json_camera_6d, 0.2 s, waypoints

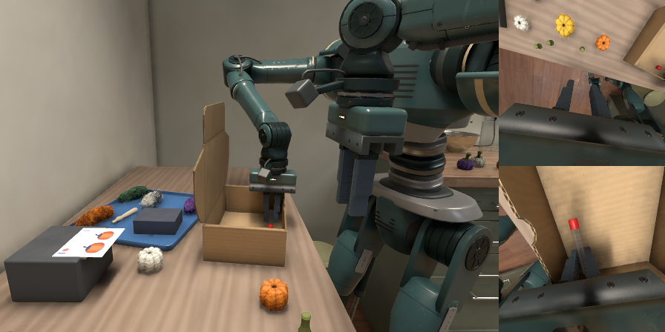R 55 128 757, -3 97 26, -100 -5 8, 12. L 132 44 386, -3 96 27, -9 -27 96, 30. Base. Camera 337, 2 -97 -26
{"right": {"position": [0.055, 0.128, 0.757], "rotation": [-0.087, 0.257, -0.963, -0.996, -0.048, 0.077], "gripper": 0.012}, "left": {"position": [0.132, 0.044, 0.386], "rotation": [-0.996, -0.006, -0.092, -0.087, -0.267, 0.960], "gripper": 0.030}, "base": [0.000, 0.000, 0.000]}

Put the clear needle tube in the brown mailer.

{"right": {"position": [0.055, 0.131, 0.758], "rotation": [-0.088, 0.257, -0.962, -0.996, -0.048, 0.078], "gripper": 0.009}, "left": {"position": [0.132, 0.044, 0.386], "rotation": [-0.996, -0.006, -0.092, -0.087, -0.268, 0.960], "gripper": 0.030}, "base": [0.000, 0.000, 0.000]}
